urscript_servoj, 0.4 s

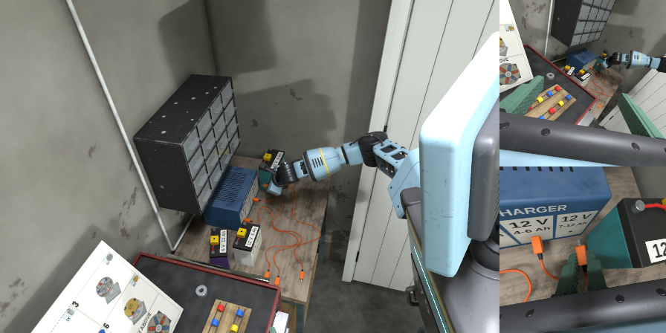R joints 29 71 -32 84 32 -54 -144, 458 -670 81, 40 -49 -77, -30 -87 40, 13. L joints 67 44 -36 114 -78 53 -20, 481 86 414, 23 -93 -28, -96 -27 12, 110. Torso joints 481. Base. Camera 397 331 1077, 10 -75 -66, -99 -5 -9
servoj([0.5126, 1.2451, -0.5595, 1.4730, 0.5642, -0.9430, -2.5104]) # right
rq_move(225) # right
servoj([1.1623, 0.7672, -0.6245, 1.9831, -1.3594, 0.9337, -0.3441]) # left
rq_move(0) # left
set_torso([0.481])
set_base([0.000, 0.000, 0.0000])

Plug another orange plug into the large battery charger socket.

servoj([0.5805, 1.1386, -0.6006, 1.3168, 0.5333, -0.8549, -2.6391]) # right
rq_move(255) # right
servoj([1.1616, 0.7672, -0.6240, 1.9828, -1.3584, 0.9336, -0.3455]) # left
